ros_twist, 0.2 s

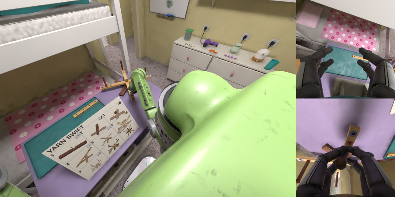R 528 -410 137, 42 -12 -90, 25 97 -1, 0, tips 18 -5 147, 18 6 147, -18 5 146, -18 -6 146. L 723 192 481, 57 0 -82, 20 -97 14, 65, tips 18 40 146, 18 -41 146, -18 -41 147, -18 41 146. Base. Head -50 52. Camera 82 -58 745, 39 -47 -79, -77 -64 0

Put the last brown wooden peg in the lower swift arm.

right_twist: {linear: {x: 0.001, y: 0.001, z: 0.008}, angular: {x: 0.00, y: 0.00, z: 0.00}}
right_gripper: {position: 0.000}
right_thumb: {thumb_x: 0.000, thumb_y: 0.000, thumb_z: 0.000}
right_index: {index_x: 0.000, index_y: 0.000, index_z: 0.000}
right_middle: {middle_x: 0.000, middle_y: 0.000, middle_z: 0.000}
right_ring: {ring_x: 0.000, ring_y: 0.000, ring_z: 0.000}
left_twist: {linear: {x: 0.000, y: 0.000, z: 0.000}, angular: {x: 0.00, y: 0.00, z: 0.00}}
left_gripper: {position: 0.065}
left_thumb: {thumb_x: 0.000, thumb_y: 0.000, thumb_z: 0.000}
left_index: {index_x: 0.000, index_y: 0.000, index_z: 0.000}
left_middle: {middle_x: 0.000, middle_y: 0.000, middle_z: 0.000}
left_ring: {ring_x: 0.000, ring_y: 0.000, ring_z: 0.000}
cmd_vel: {linear: {x: 0.000, y: 0.000}, angular: {z: 0.00}}
head: {pan: 0.00, tilt: 0.00}
